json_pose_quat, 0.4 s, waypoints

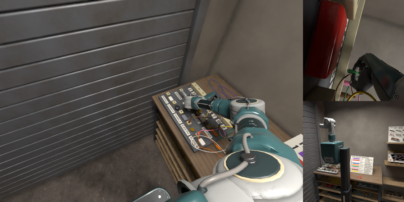R 381 -631 926, -66 -64 -39, 64 -76 15, 1, tips 15 35 106, 19 56 108, 6 45 62, -11 43 55, -22 42 51. Base. Head -25 52. Camera 120 -36 1593, 56 -26 -79, -42 -91 0
{"arm": {"position": [0.381, -0.631, 0.926], "rotation": [0.246, 0.796, 0.248, -0.494], "gripper": 0.001, "thumb": [0.015, 0.035, 0.106], "index": [0.019, 0.056, 0.108], "middle": [0.006, 0.045, 0.062], "ring": [-0.011, 0.043, 0.055], "little": [-0.022, 0.042, 0.051]}, "base": [0.000, 0.000, 0.000], "head": [-0.437, 0.906]}

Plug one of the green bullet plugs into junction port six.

{"arm": {"position": [0.382, -0.630, 0.915], "rotation": [0.244, 0.796, 0.251, -0.494], "gripper": 0.000, "thumb": [0.019, 0.053, 0.096], "index": [0.023, 0.039, 0.097], "middle": [0.007, 0.045, 0.063], "ring": [-0.011, 0.044, 0.055]}, "head": [-0.436, 0.906]}
